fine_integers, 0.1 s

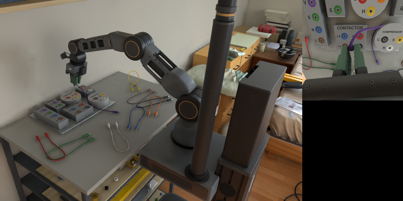R 685 60 190, 20 7 -98, 18 -98 -3, 10. Base. Camera -283 806 772, 48 -72 -50, -82 -58 4
68522,6012,19020,-30606,-2678,-3175,1026,0,0,0

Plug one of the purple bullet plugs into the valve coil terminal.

74051,8465,16145,-30322,-2342,-6087,12,-1,0,2
